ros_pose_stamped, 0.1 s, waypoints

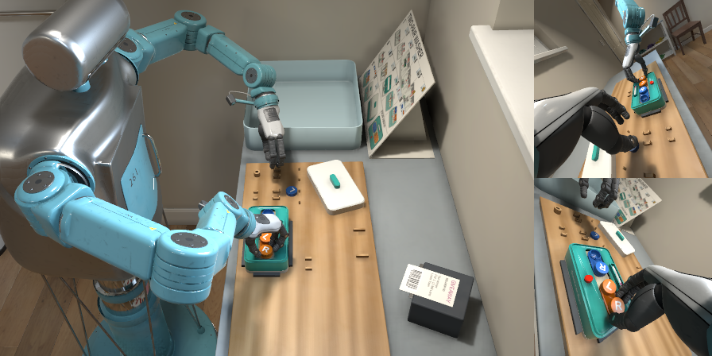R 421 -76 81, 0 0 -100, 83 56 0, 27, tips 15 25 124, 24 67 125, 6 67 125. L 426 187 130, 0 -24 -97, -43 88 -22, 33, tips 15 -23 125, 24 -71 125, 6 -71 125. Base. Camera 513 -891 1067, -7 73 -68, 100 5 -5
right_pose: {position: {x: 0.4209, y: -0.0755, z: 0.0812}, orientation: {x: 0.470, y: 0.883, z: -0.001, w: 0.002}}
right_gripper: {position: 0.0272}
right_thumb: {thumb_x: 0.0148, thumb_y: 0.0252, thumb_z: 0.1242}
right_index: {index_x: 0.0236, index_y: 0.0675, index_z: 0.1254}
right_middle: {middle_x: 0.0064, middle_y: 0.0673, middle_z: 0.1251}
left_pose: {position: {x: 0.4259, y: 0.1873, z: 0.1297}, orientation: {x: 0.217, y: -0.968, z: 0.120, w: 0.028}}
left_gripper: {position: 0.0329}
left_thumb: {thumb_x: 0.0152, thumb_y: -0.0230, thumb_z: 0.1245}
left_index: {index_x: 0.0236, index_y: -0.0706, index_z: 0.1254}
left_middle: {middle_x: 0.0064, middle_y: -0.0711, middle_z: 0.1253}
base: {forward: 0.0000, left: 0.0000, turn_left: 0.000}

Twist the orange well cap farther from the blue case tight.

right_pose: {position: {x: 0.4213, y: -0.0746, z: 0.0815}, orientation: {x: 0.473, y: 0.881, z: 0.000, w: 0.001}}
right_gripper: {position: 0.0250}
right_thumb: {thumb_x: 0.0157, thumb_y: 0.0285, thumb_z: 0.1239}
right_index: {index_x: 0.0236, index_y: 0.0649, index_z: 0.1251}
right_middle: {middle_x: 0.0065, middle_y: 0.0664, middle_z: 0.1248}
left_pose: {position: {x: 0.4264, y: 0.1873, z: 0.1301}, orientation: {x: 0.217, y: -0.968, z: 0.120, w: 0.028}}
left_gripper: {position: 0.0331}
left_thumb: {thumb_x: 0.0153, thumb_y: -0.0226, thumb_z: 0.1246}
left_index: {index_x: 0.0237, index_y: -0.0707, index_z: 0.1257}
left_middle: {middle_x: 0.0065, middle_y: -0.0708, middle_z: 0.1256}
base: {forward: 0.0000, left: 0.0001, turn_left: 0.000}
